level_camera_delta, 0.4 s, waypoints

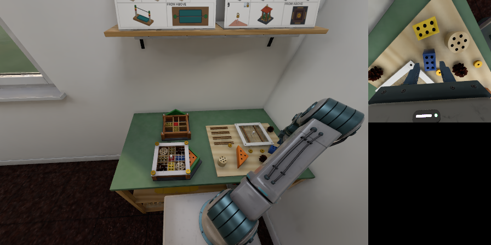R 597 679 455, 0 100 1, -53 0 -85, 47. Base. Camera 771, 0 72 70, 100 0 0

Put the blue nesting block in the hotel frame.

R498528501500500500500 B500500500
